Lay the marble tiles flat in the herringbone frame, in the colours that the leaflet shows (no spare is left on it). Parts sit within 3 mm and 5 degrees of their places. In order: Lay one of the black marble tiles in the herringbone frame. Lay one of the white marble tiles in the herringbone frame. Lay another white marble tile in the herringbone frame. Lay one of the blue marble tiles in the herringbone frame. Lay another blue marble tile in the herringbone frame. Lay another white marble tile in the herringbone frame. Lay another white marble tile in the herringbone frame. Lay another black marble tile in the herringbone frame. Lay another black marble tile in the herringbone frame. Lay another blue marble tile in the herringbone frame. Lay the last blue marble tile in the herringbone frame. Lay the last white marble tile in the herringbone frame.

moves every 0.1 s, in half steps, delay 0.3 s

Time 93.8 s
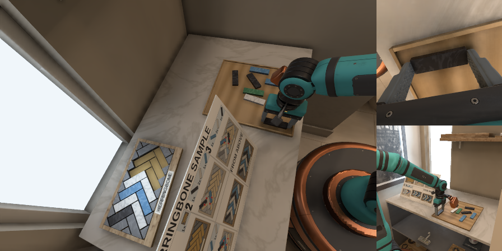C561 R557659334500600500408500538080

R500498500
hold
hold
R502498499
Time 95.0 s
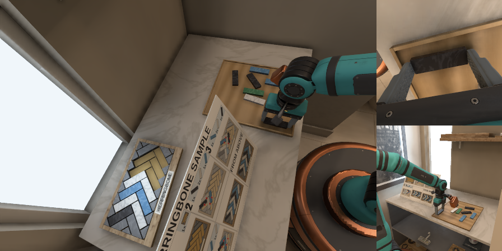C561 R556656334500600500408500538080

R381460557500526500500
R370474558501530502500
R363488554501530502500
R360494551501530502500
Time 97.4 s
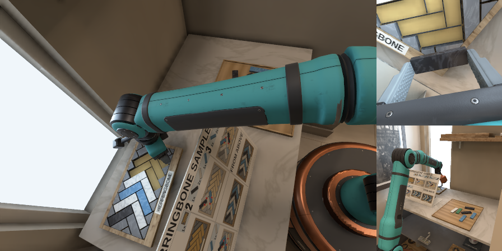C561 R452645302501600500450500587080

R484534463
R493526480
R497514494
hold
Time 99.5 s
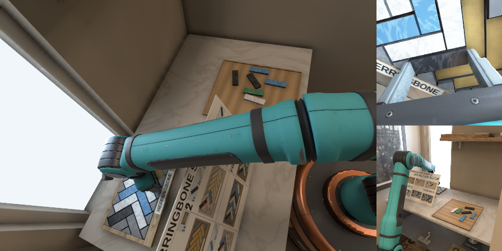C561 R444657287500600500453500588080

R503498499500500500508
hold
R502498501
hold
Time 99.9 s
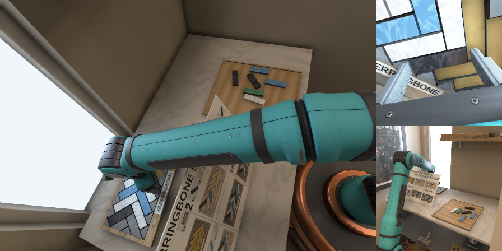C561 R444657287500600500453500588089

hold
R503482504
R506468510500498500497
R521450529500494500500
R535444553500488500495
R554450580500482500500
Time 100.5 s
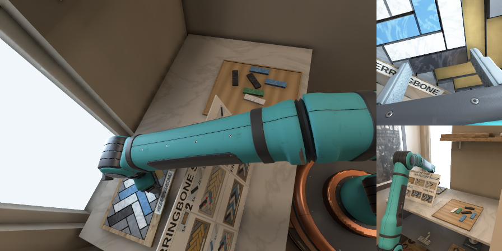C561 R444655287500600500452500588085

R564462601500478500496
R573478615500476500500
R577488620500476500495
R581498621500474500500
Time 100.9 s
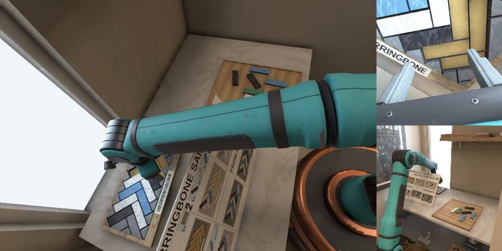C561 R451648298500600500445500584076

R583500623502474501496
R584504622502472501500
R586502620503472500495
R587502618501472499500
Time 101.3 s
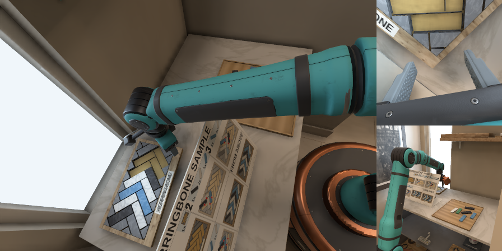C561 R463647317500600499434501575067

R588502616501472499496
R590498615500470500500
R592498613502470499495
R594496612502468499500
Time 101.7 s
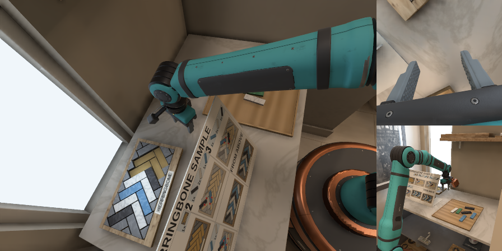C561 R476648336500600499423500564058

R596494609502468499496
R598494609503468501500
R600492606503468501495
R602492605502468499500
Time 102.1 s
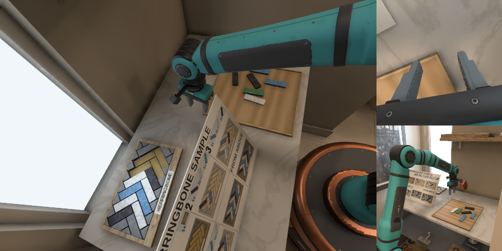C561 R491648354500600499413501550049

R603492604502468499496
R602494603502468499500
R602500602502468499497
R595508592500470500500
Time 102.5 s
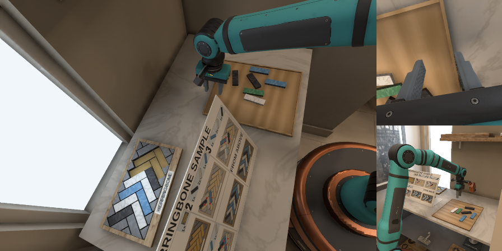C561 R507647371500600500406500533040

R583518582500474500500
R564528562502480500500
R546534545502486500500
R530532526502490500500
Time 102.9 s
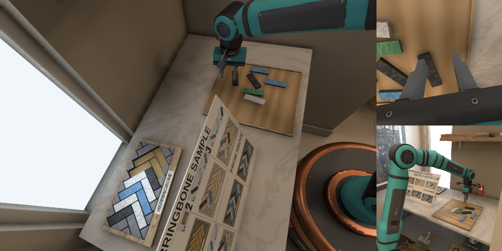C561 R522648387500600499401500517037

R516526512
hold
hold
R502500500
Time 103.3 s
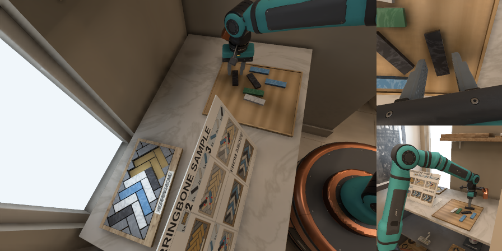C561 R527653393500600500401500510037

hold
hold
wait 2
R502496496
hold
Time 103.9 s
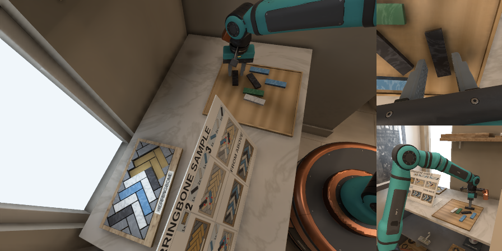C561 R528655393500600500401500510037

hold
R500498496
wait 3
R502508498
R500518498
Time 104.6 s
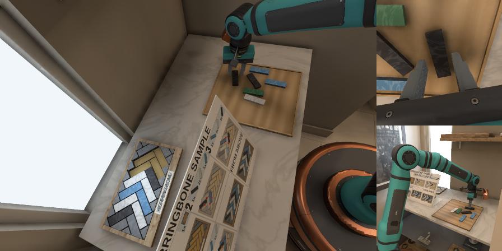C561 R528655392500600500401500510037

R500522498
R500520500
R502512498
hold
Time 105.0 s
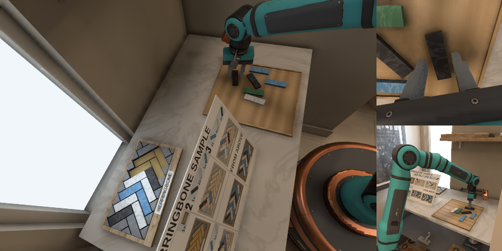C561 R527657392500600500401500510037

R502500498
R502498498500500500462
hold
hold
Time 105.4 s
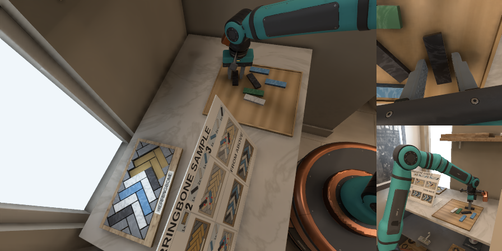C561 R528659392500600500401500510037

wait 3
R497486494500502500500
R489474487500504500500
R471460469500508500500
R452456451500514500500
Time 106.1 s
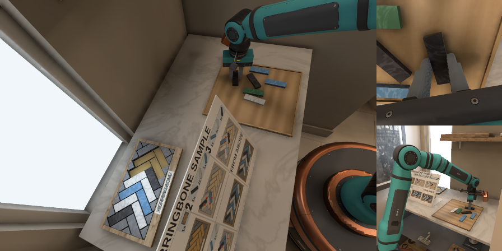C561 R527659392500600500401500510024

R431456430500520500500
R417460415500524500500
R406466402500526500500
R403472397500528500500
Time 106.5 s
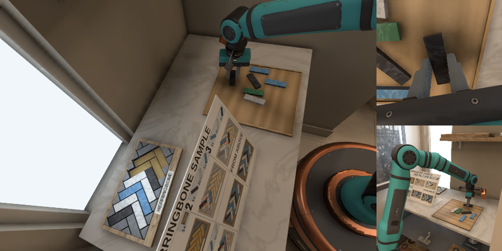C561 R521653386500600500401500517024

R401476396500528500500
R400480397500530500500
R401484396499530503500
R400486396499530503500
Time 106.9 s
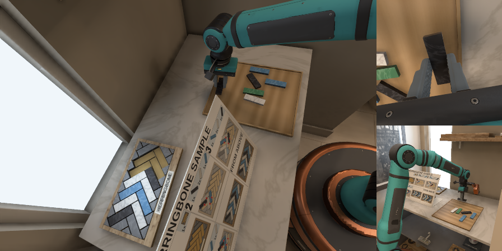C561 R506648371501600500405501531024

R399488395499528503500
R399490395498528501500
R400492394498528501500
R399494396498530501500
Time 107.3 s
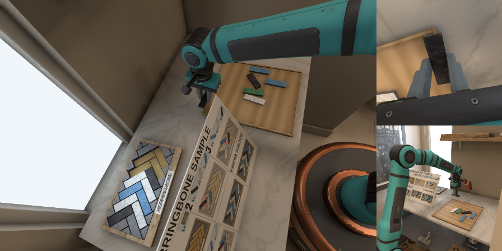C561 R490646355500600500411500547024

R399494396500530500500
R400496396500530500500
R401498395500530500500
R400500396498528501500
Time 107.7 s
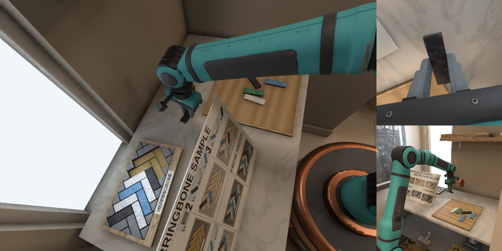C561 R474646339500600500420500560024

R400502396499528501500
R402506398499528501500
R402508397499530501500
R402512400499530501500
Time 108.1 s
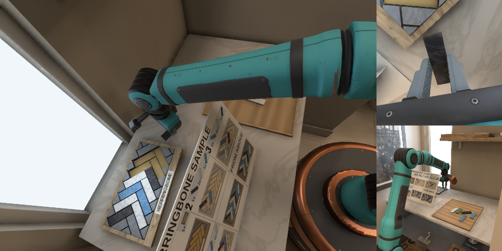C561 R458646322501600500431500572024

R408514407499526502500
R418518416499524502500
R434520430499518502500
R449520446499516502500
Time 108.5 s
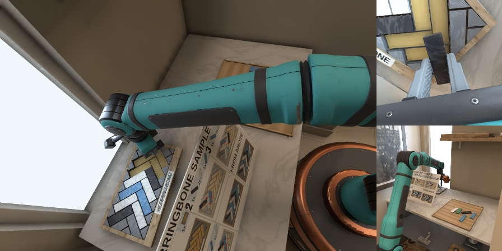C561 R442648307500600500444500583024

R468520464
R481516480500506500500
R491510491
R497504496
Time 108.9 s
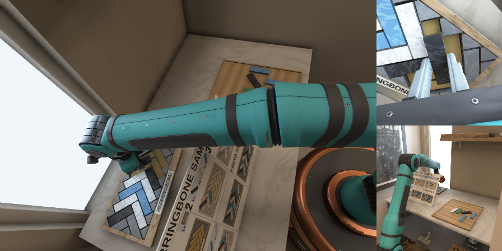C561 R432652297500600500452500588024

hold
hold
hold
hold
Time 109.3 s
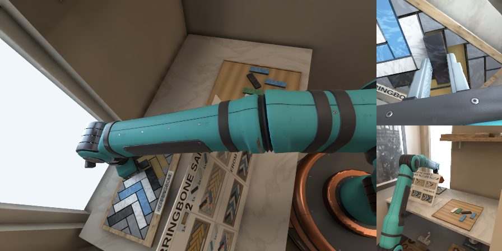C561 R431653296500600500452500588024

hold
R503496504
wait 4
R503506499
R503514499
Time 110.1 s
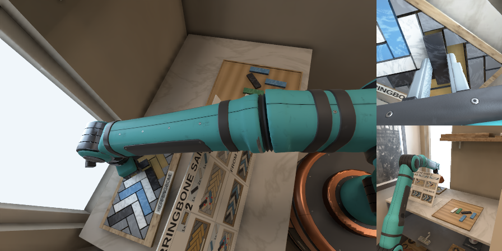C561 R431653296500600500453500588024

R503518499
R502516501
R502510501
hold
hold
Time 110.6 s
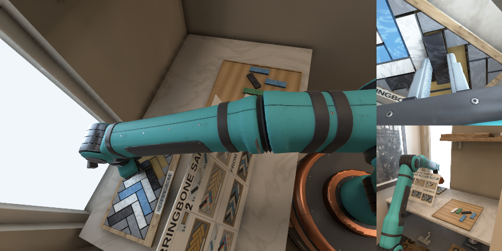C561 R431656296500600500452500588024

hold
hold
R502498501500500500510
R502498501500500500508
hold
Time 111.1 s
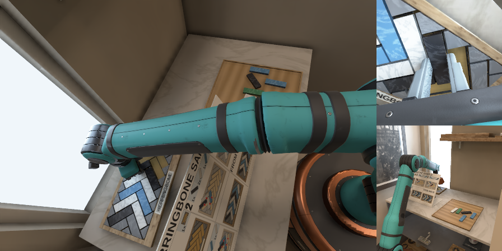C561 R431657296500600500453500588024

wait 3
R505482503
R509468509500498500503
R526452528500496500500
R547444548499492502504
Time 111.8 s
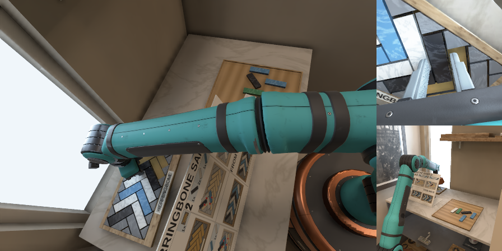C561 R431657296500600500452500588032

R570450573499488502500
R587462590500486500504
R598476602500484500500
R602486605501484498505
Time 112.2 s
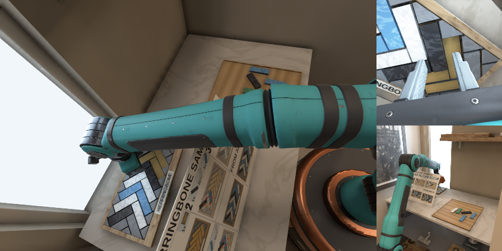C561 R436650301500600500450500587039

R607494604500484500500
R608498605500484500504
R611502603500484500500
R612502601503482500504
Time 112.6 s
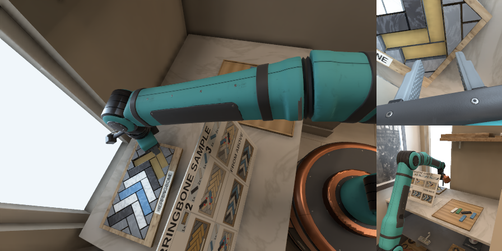C561 R451647317500600499443500582048

R613502596503482500500
R616502592503482500505
R619500589501482498500
R622500586501482499504
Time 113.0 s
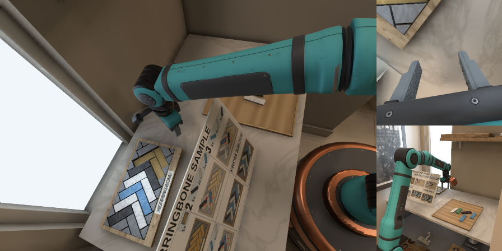C561 R468647333500600499435500576056

R626500582501482499500
R628498578501482499505
R631496572501482499500
R632494567501482499504
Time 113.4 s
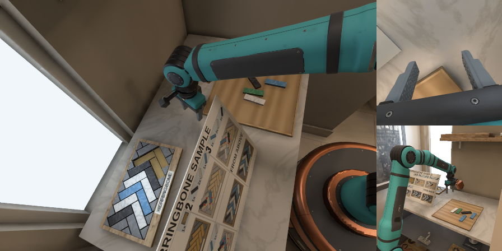C561 R486648347500600499428500569065

R636494561502482499500
R639492557502482499505
R640492554500484500500
R639492552500484500504
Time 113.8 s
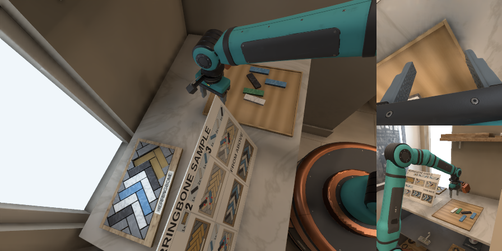C561 R507648359500600499421500562074

R641492548502482499500
R642494547502482499504
R642498545502482499500
R640502545502482499503
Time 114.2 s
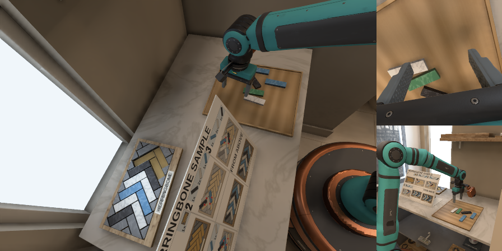C561 R529647368500600499416500554083

R632510538502484499500
R617518533502486499500
R591526526502490499500
R568534517502492499500
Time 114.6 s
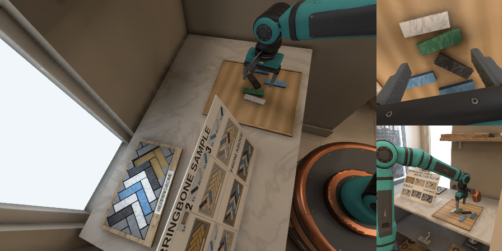C561 R551647375500600499411500545090

R542532510
R524526505
R512514502
R504506500
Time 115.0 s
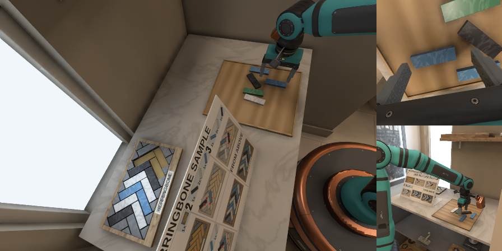C561 R565652380499600500408500540090

hold
hold
hold
hold
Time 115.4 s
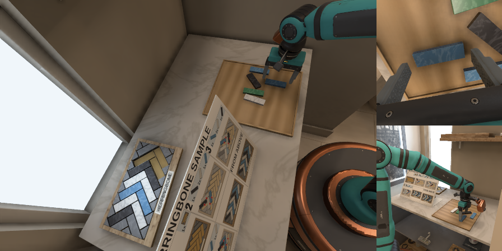C561 R567654380500600500408500539090

hold
R500498496
hold
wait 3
R501508497
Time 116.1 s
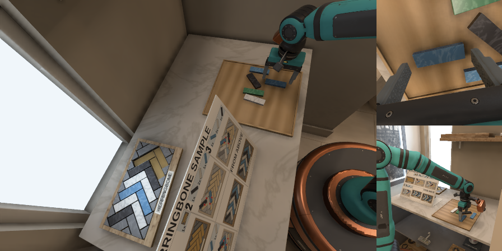C561 R567655380500600500408500540090

R501518497
R501524497
R501522497
hold
hold
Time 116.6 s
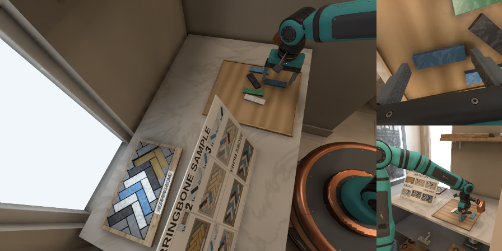C561 R567657380500600500408500539090

hold
R501498497500500500460
R501498497500500500460
R501498497500500500460
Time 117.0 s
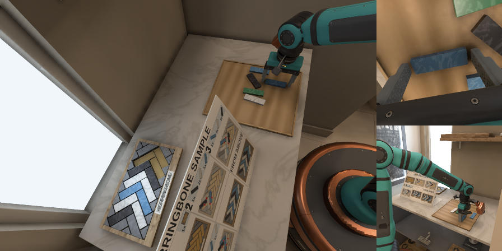C561 R567659380500600500408500539090

R502498499500500500490
R502498499500500500490
R502498499500500500490
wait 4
R499484498
R494470496
R477448492500502500500
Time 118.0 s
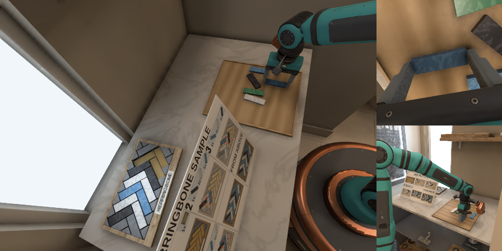C561 R567659380500600500408500539080

R454436485500506500500
R424438476500512500500
R399448468500516500500
R379466463500518500500
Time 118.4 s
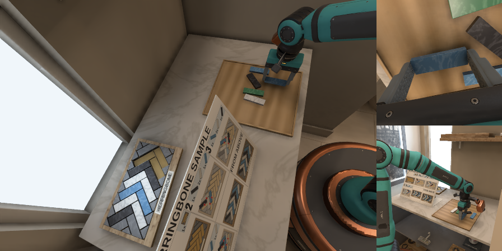C561 R564653379500600500409500540080

R369478460498520501500
R367490457498522501500
R366498456498522501500
R366502452499522503500
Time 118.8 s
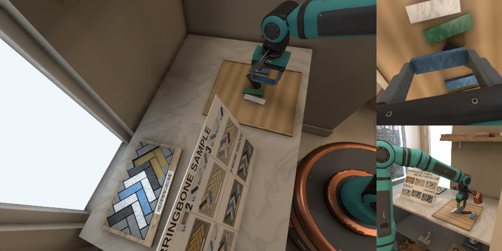C561 R546646374501600500413501549080

R366506451501520502500
R367506448501520502500
R368506445498520501500
R371504440498520501500
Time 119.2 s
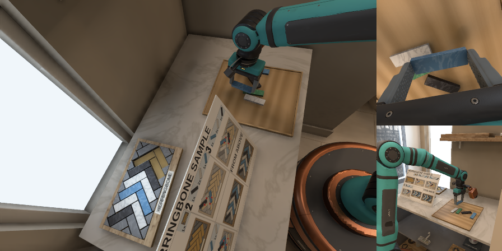C561 R525647367501600500419500559080

R373502436498520501500
R376500430498520501500
R379498424500520503500
R384496417500520503500
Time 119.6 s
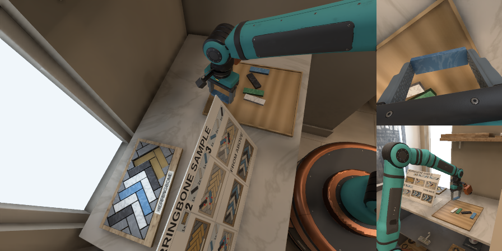C561 R504648358501600500426501568080

R390494409500518500500
R396490403500518500500
R400490399499516502500
R404488393499516502500
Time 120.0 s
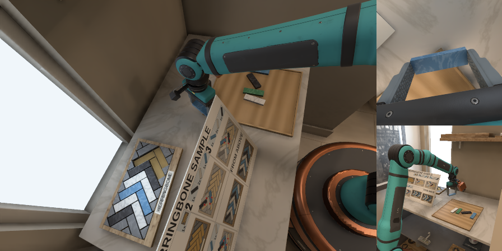C561 R486648346500600500434500575080

R408486391499514502500
R412486388499514502500
R418488385499514502500
R421492383499514502500
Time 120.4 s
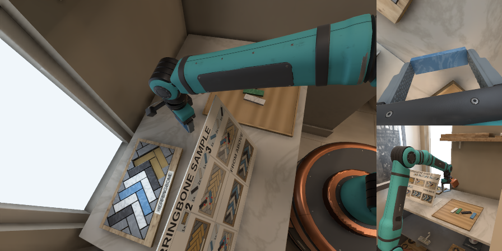C561 R470646330500600500441500581080

R422498383499514502500
R430508391500512500500
R440518402500510500500
R456528425500508500500
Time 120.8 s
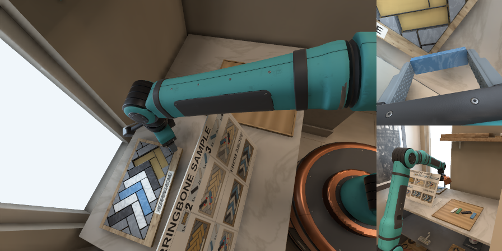C561 R457645312500600500448500585080

R470536448
R484534468
R493526484497502501500
R497516494
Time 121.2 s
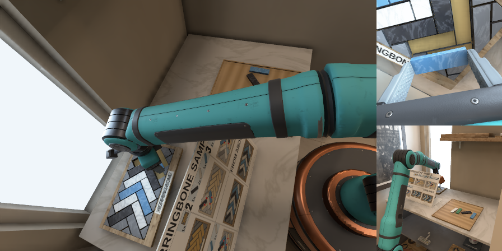C561 R448649298500600501452500588080

R501506498
hold
hold
hold
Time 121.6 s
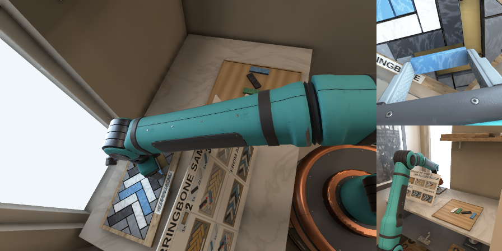C561 R447653296500600500453500588080

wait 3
R502496501
hold
hold
R502506501
R503514499
R503518499
R501516498
R500510500
